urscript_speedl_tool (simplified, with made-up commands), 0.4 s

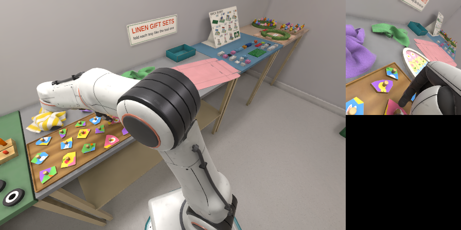R -303 538 488, 3 100 6, 50 -7 87, 6, tips 22 47 177, 22 86 178, 9 62 106, -14 57 94, -31 56 85. Base. Camera 583, 0 74 68, 100 0 0

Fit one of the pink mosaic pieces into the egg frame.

speedl(in_tool([0.000, -0.003, 0.014, 0.00, 0.00, 0.00]), a=5)
rq_move(255)
set_thumb([0.000, 0.004, 0.000])
set_index([0.000, -0.005, 0.001])
set_middle([0.000, 0.000, 0.000])
set_ring([0.000, 0.000, 0.000])
set_little([0.000, 0.000, 0.000])
set_base([0.000, 0.000, 0.000])
